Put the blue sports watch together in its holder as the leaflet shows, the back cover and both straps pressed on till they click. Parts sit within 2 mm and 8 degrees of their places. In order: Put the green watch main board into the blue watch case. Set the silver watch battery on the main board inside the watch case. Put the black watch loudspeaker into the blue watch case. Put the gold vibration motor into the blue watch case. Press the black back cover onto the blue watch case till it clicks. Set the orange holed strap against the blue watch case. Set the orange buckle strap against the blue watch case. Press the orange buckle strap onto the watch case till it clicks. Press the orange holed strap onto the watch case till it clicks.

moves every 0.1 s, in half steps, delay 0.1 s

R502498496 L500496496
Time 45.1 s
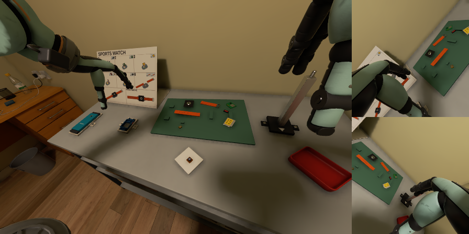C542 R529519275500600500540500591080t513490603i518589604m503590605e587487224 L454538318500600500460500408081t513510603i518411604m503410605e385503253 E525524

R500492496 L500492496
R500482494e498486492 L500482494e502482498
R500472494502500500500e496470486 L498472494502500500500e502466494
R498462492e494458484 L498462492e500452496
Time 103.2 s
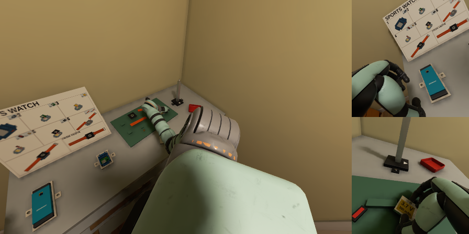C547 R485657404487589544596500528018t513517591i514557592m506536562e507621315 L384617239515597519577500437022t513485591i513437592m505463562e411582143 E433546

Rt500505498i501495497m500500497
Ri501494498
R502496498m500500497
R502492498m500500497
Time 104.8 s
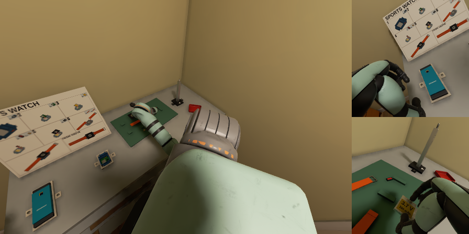C547 R466642379473592527568499573017t514518591i514558592m506538553e515626304 L384617239515597519577500437022t513485591i513437592m505463562e411582143 E433546

R434492419492446492500e524500503
R432492417494446492500e510502498
R432494417496446492500e502502500
R432494417496446492500e496500500
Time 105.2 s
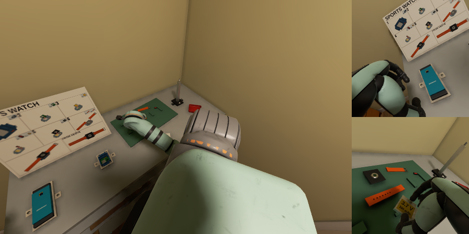C547 R452641360471595511534499594017t514518591i514558592m506538553e520626304 L384617239515597519577500437022t513485591i513437592m505463562e411582143 E433546

R432496419496446492500e486500497
R430498419498446492500e482498501
R430500419498446492500e480496511
R430502419500446492500e477494517
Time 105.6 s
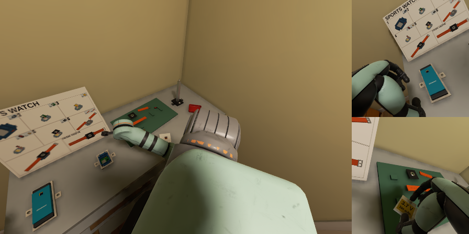C547 R437640341476597499495500600017t514518591i514558592m506538553e518626304 L384617239515597519577500437022t513485591i513437592m505463562e411582143 E433546

R430506419500446492500e473492519
R432512419500446492500e469490521
R439518425502452494500e469490521
R445524434502458494500e471490521
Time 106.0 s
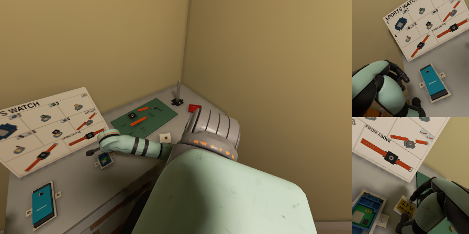C547 R423643323484598492456500590017t514518591i514558592m506538553e512624307 L384617239515597519577500437022t513485591i513437592m505463562e411582143 E433546

R460530452502466496500
R474532467500478498500
R487526485500488500500
R496516496
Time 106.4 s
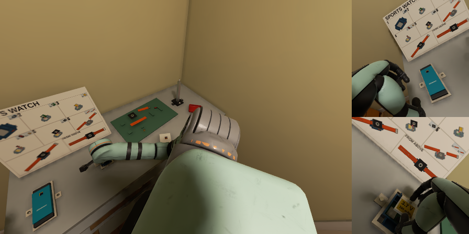C547 R416650313489599491438501579017t514518591i514558592m506538553e508623310 L384617239515597519577500437022t513485591i513437592m505463562e411582143 E433546

R500508500
R502502500
hold
hold
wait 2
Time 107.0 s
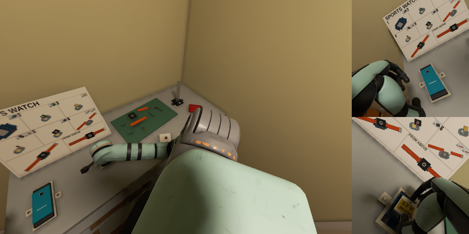C547 R416652313489599491437500578017t514518591i514558592m506538553e508622311 L384617239515597519577500437022t513485591i513437592m505463562e411582143 E433546

R502498502
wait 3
R504504500498498502500
R504510500498496504500
R504510500
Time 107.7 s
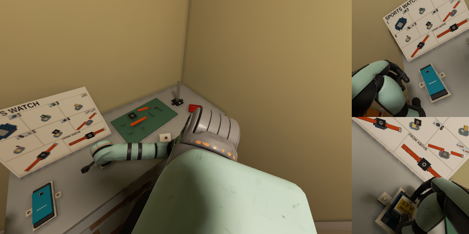C547 R416652313489599490437500577017t514518591i514558592m506538553e509622312 L384617239515597519577500437022t513485591i513437592m505463562e411582143 E433546

R502506500
R502504500
R502502500
R502502500
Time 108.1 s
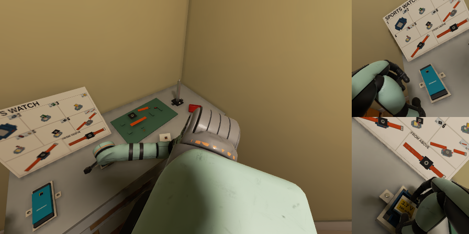C547 R416655313488599490436500577017t514518591i514558592m506538553e510622312 L384617239515597519577500437022t513485591i513437592m505463562e411582143 E433546

R502502500t498504498m500500499
R502502498
R500500496498500502500
R500500496494500506500
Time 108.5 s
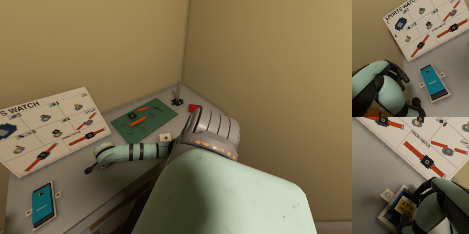C547 R416656313488599490436500577017t513518591i514558592m506538553e510622312 L384617239515597519577500437022t513485591i513437592m505463562e411582143 E433546

R502500500491500512500
R504500500493500512500
R504500500496500506500
R502500500498500502500
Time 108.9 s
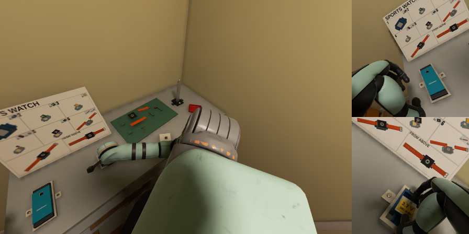C547 R415656312481597485436500577017t512518591i514559592m506538552e512622313 L384617239515597519577500437022t513485591i513437592m505463562e411582143 E433546

R502498500498500502500
hold
hold
Rt500502499i501496499
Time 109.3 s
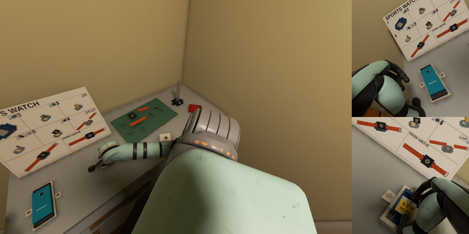C547 R415656312480597483436500577017t512518591i514559592m506538552e513622314 L384617239515597519577500437022t513485591i513437592m505463562e411582143 E433546

Rt501500500i500499500
Rt500499500i500501500
R502498500t499498500i499502500
Rt499497500i499503500
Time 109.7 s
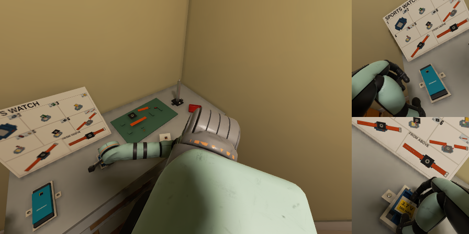C547 R415656312480597483436500577018t513518591i514559592m506538552e513622314 L384617239515597519577500437022t513485591i513437592m505463562e411582143 E433546

Rt499496500i499503500
Ri500502500
Rt500497500
R502496500m500500501
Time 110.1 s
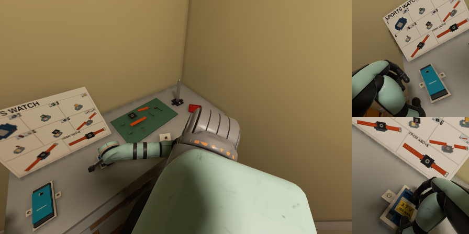C547 R416656312480597483436500577023t512514591i514562592m506538552e513622314 L384617239515597519577500437022t513485591i513437592m505463562e411582143 E433546

R502492500t501501500i500501499m500499505
R502484502t501502500m500498506
R504474506t501502500m500499506e498496508
R513466519500502500500m500500505e505494514
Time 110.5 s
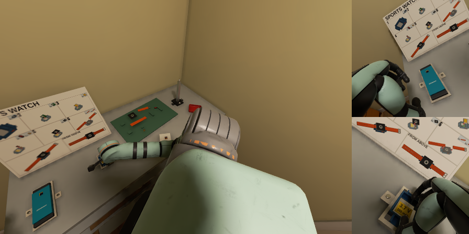C547 R416654312480597483436500577022t513514591i514563591m506536557e513622314 L384617239515597519577500437022t513485591i513437592m505463562e411582143 E433546

R526460539500506500500e515492519
R539462558500508500500
R548468578500508500500m499500501
R554474590502510500500
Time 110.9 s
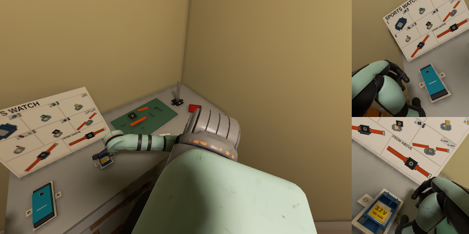C547 R421647323479597484439500580022t513515591i514563591m506536561e517621318 L384617239515597519577500437022t513485591i513437592m505463562e411582143 E433546

R556480592502512498500e546478540
R556486594500512498500
R556490594500512500500
R556492594500512500500
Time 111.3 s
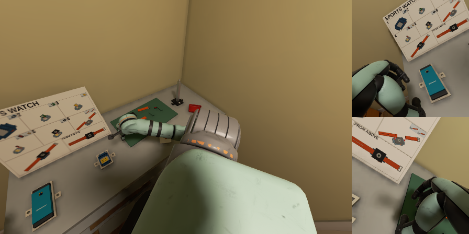C547 R432643344479597486446500584022t513515591i514563591m505536562e527616326 L384617239515597519577500437022t513485591i513437592m505463562e411582143 E433546

R556494592502512500500
R556496594502512500500
R558498593500512498500
R558498591500512498500e531464527
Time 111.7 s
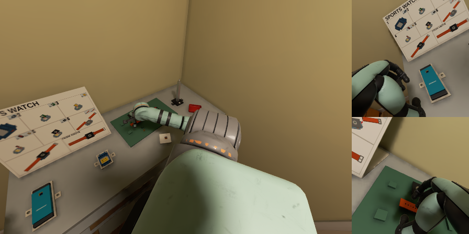C547 R444643365478597488454500589022t513515591i514563591m505536562e536610332 L384617239515597519577500437022t513485591i513437592m505463562e411582143 E433546

R556500592502512500500
R556502594502512500500
R556506592500512500500
R556508590500510500500
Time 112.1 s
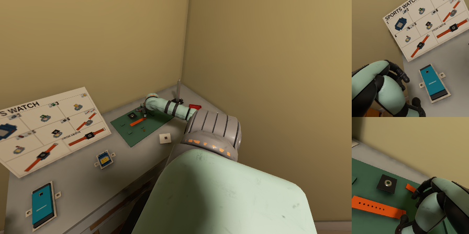C547 R455644387477597490462501592022t513515591i514563591m505536562e542603338 L384617239515597519577500437022t513485591i513437592m505463562e411582143 E433546

R556510592502510498500
R552516586502512498500
R548524576502510500500
R537528558502508500500
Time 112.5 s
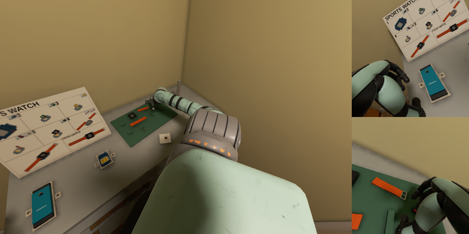C547 R466648407477597491469501595022t513515591i514563591m505536562e542598342 L384617239515597519577500437022t513485591i513437592m505463562e411582143 E433546

R526530539502506498500
R515528521
R506520508502502500500
R502510500
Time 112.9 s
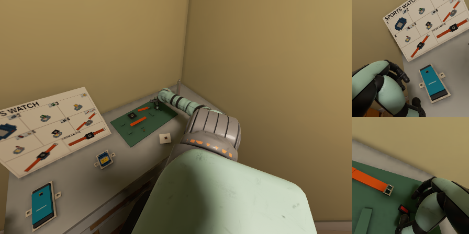C547 R470654415477597492472501596022t513515591i514563591m505536562e538598343 L384617239515597519577500437022t513485591i513437592m505463562e411582143 E433546

hold
hold
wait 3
R500496496
hold
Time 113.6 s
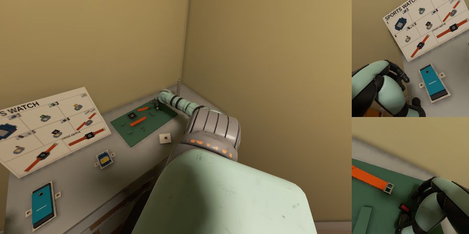C547 R471656415477597493473500596022t513515591i514563591m505536562e537598343 L384617239515597519577500437022t513485591i513437592m505463562e411582143 E433546

R500496496
hold
hold
R500500502t500503500i500497500
R500506506t501505500i501495500
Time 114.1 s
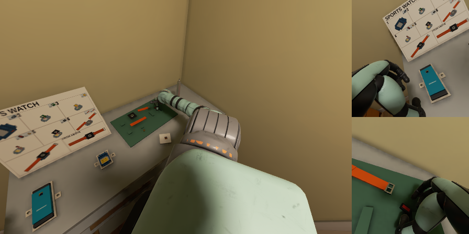C547 R470656415477597493473500596022t513515591i514563591m505536562e537598343 L384617239515597519577500437022t513485591i513437592m505463562e411582143 E433546

R500506504
R500504500t501503500i501495500
R500502498t500502500i500495501
R502500496t500502500
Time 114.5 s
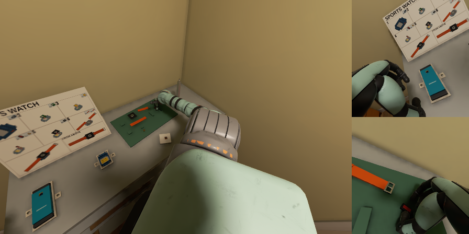C547 R470658416477597493473500596014t514520591i515557591m505536562e535599343 L384617239515597519577500437022t513485591i513437592m505463562e411582143 E433546

R502500498t500502500i500495500
Rt501503500i501494500
Rt501503500i501494500
Rt500504500i500494500
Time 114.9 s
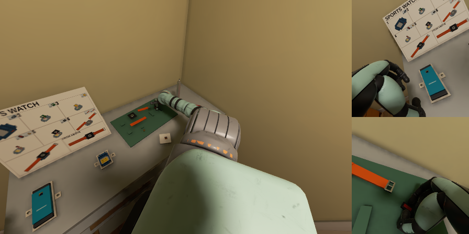C547 R470658416477597493473500596008t515523591i515551592m505536562e535599343 L384617239515597519577500437022t513485591i513437592m505463562e411582143 E433546

Rt500504500i501494500
Ri501494499
Rt500503500i501495499
Rt500500499i500498498
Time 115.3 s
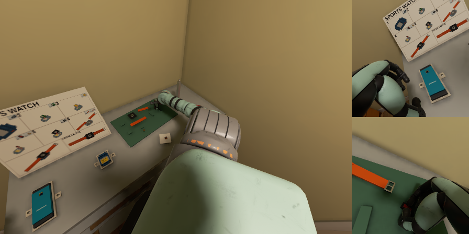C547 R470658416477597493473500596002t515526591i516546593m505536562e535599343 L384617239515597519577500437022t513485591i513437592m505463562e411582143 E433546

Rt500503498i500496497m500501499
Rm501500498
R500496496t501505498i501495498m501500497
R500492496t501506497i501494497
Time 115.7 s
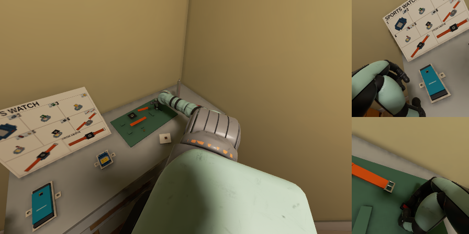C547 R470658416477597493473500596002t515526591i516545592m505536560e535599343 L384617239515597519577500437022t513485591i513437592m505463562e411582143 E433546

R502488498t500507497i501493497m500500497
R502486498t500508496
R500480496
R498472492t501507497m500500497
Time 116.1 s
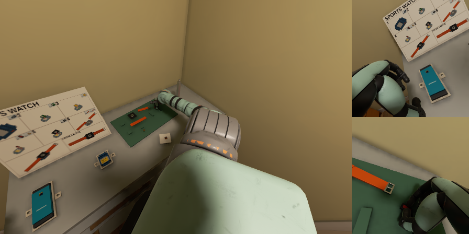C547 R470656416477597493473500596002t514526591i515545593m506536557e536599343 L384617239515597519577500437022t513485591i513437592m505463562e411582143 E433546

R489466478500498500500t501505498i501495497
R478460463500496500500t501504498i501496497m500501498
R465460444500492500500m500501500
R453464426500490500500t501505498i501495497
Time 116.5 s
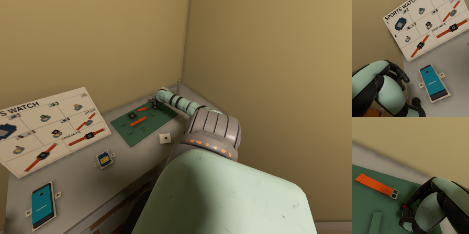C547 R467649410477597493471500596002t514526591i516545593m506537554e539598343 L384617239515597519577500437022t513485591i513437592m505463562e411582143 E433546

R448470416498490500500
R446476414498490500500t501506498i501494497m500500499
R444482414500490500500t501507497
R444484414498490502500t501508497i502493496
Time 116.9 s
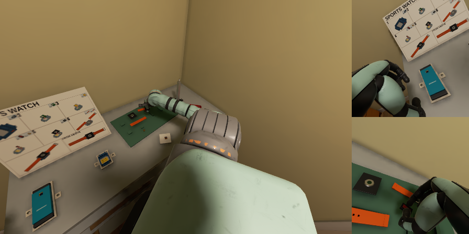C547 R456644392478597491464500593002t515526591i516545592m506537554e541600340 L384617239515597519577500437022t513485591i513437592m505463562e411582143 E433546

R444486414498488502500m500501499
R446490412500488500500
R446492414500490500500i499493495
R446492414498490500500
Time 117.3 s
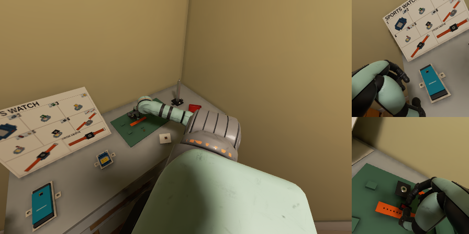C547 R444642373479597490457500590002t515527591i518545593m506538553e537606336 L384617239515597519577500437022t513485591i513437592m505463562e411582143 E433546

R446492412498490500500
R444494414500490500500e457522484
R446498414500490500500e455520484
R446498414500488500500
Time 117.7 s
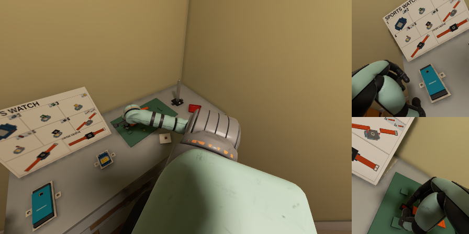C547 R433641354480597488450500587003t515526592i516545592m506538553e528611332 L384617239515597519577500437022t513485591i513437592m505463562e411582143 E433546

R446500416498488500500
R446502414498490500500
R446506414500490500500
R448510418500490502500t501507496i501494497
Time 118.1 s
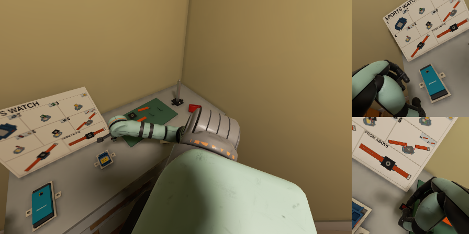C547 R421642334481597486443501582003t515526592i516545592m506538553e518616326 L384617239515597519577500437022t513485591i513437592m505463562e411582143 E433546

R453518426498490502500i502493496e457510472
R459524434500492500500t501508495e463506478
R472528453500494500500i501493496
R485528471t501507497i499494496
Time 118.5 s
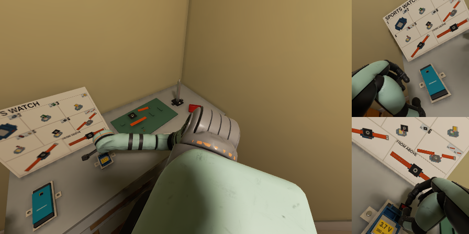C547 R412647319482597485438500579002t515527591i519545593m506538553e508619319 L384617239515597519577500437022t513485591i513437592m505463562e411582143 E433546

R493522486t500506498i498494497
R500514496t500503499i499496498
R502506500t500504498m500499501
Rm500499502
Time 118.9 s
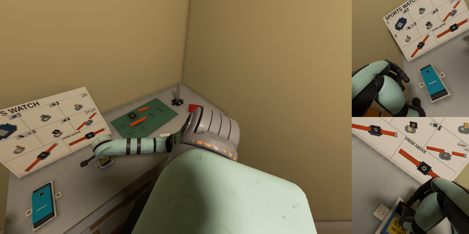C547 R410652316482597485437501578003t515526591i516545593m506538553e506620317 L384617239515597519577500437022t513485591i513437592m505463562e411582143 E433546

hold
hold
hold
hold
R504498502
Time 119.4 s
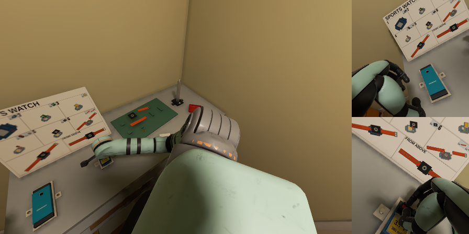C547 R410652316482597484437501578002t515526591i516545593m506537555e507620317 L384617239515597519577500437022t513485591i513437592m505463562e411582143 E433546

hold
hold
hold
R502504502493498518500
R504510504488496535500
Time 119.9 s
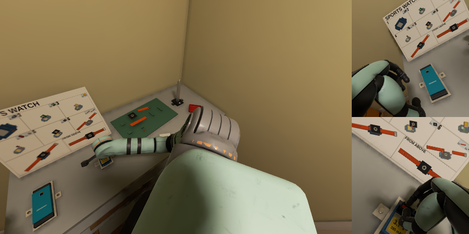C547 R410652316482597484437501578002t515526591i516545593m506537555e507620317 L384617239515597519577500437022t513485591i513437592m505463562e411582143 E433546

R506510504491496526500i501495497m500500501
R504508502t501505498
Rt501504498
R500502500i500496497
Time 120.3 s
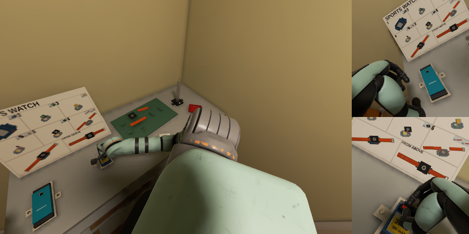C547 R410655316466591478436495577002t515526591i516545593m506537556e514620319 L384617239515597519577500437022t513485591i513437592m505463562e411582143 E433546

R500502500
R502502500
R500500500
R498498500
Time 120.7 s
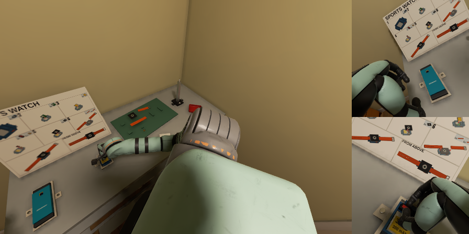C547 R410656317467592478436495577002t515526591i516545593m506537556e514620319 L384617239515597519577500437022t513485591i513437592m505463562e411582143 E433546

R498498500
R500500498
R502500498
hold
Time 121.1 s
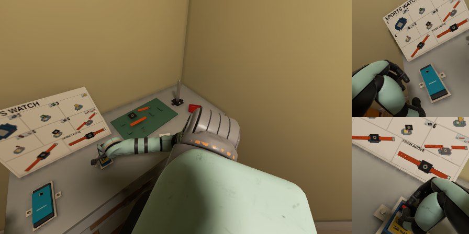C547 R409656317467592478436495577002t516526591i516545592m506537556e513620319 L384617239515597519577500437022t513485591i513437592m505463562e411582143 E433546

hold
hold
Rt500502499i501498499
Rt499500500i500499500
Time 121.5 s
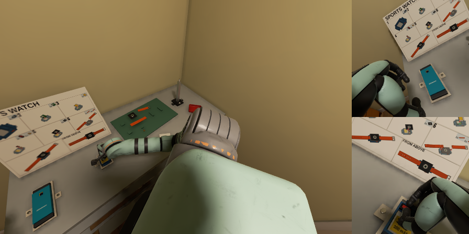C547 R410656316467592478436495577002t516526591i516545592m506537556e513620319 L384617239515597519577500437022t513485591i513437592m505463562e411582143 E433546

Rt500499500i500501500
Rt500498500i499502500
Rt500497500i499504500
Rt499493500i499511499m500500502
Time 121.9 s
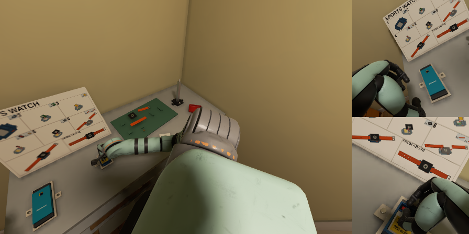C547 R410656316467592478436495577004t515525591i515546593m506537556e514620319 L384617239515597519577500437022t513485591i513437592m505463562e411582143 E433546

Rt499496500
Rt499500500m500500505
hold
Rm499500504
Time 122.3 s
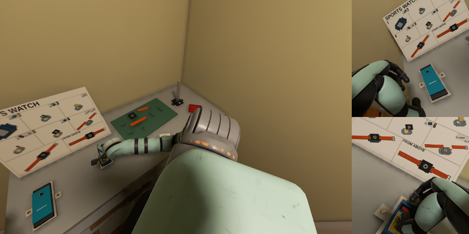C547 R410656316467592478436495577013t514520591i515556592m506537559e514620319 L384617239515597519577500437022t513485591i513437592m505463562e411582143 E433546

R502494500
R502490500
R504484502
R504474502
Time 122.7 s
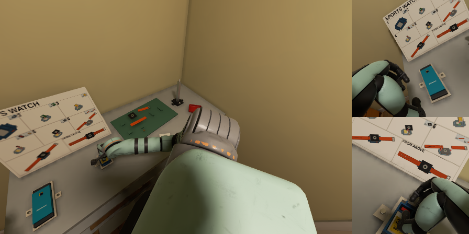C547 R410656316467592478436495577012t514522591i515557592m505537562e514620319 L384617239515597519577500437022t513485591i513437592m505463562e411582143 E433546

R515464511500492500500e509486530
R531454527502482498500
R550456544502470496500
R569464559504460494500
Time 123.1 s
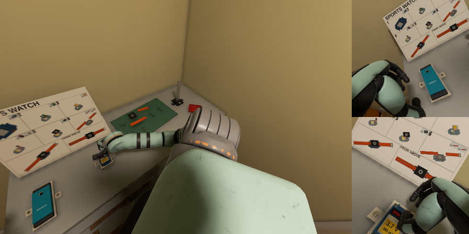C547 R413648320469592476431495572012t514522591i515557592m505537562e517616326 L384617239515597519577500437022t513485591i513437592m505463562e411582143 E433546

R579474568504452492500
R583482572504450492500
R585488572506450494500
R585496570506450496500
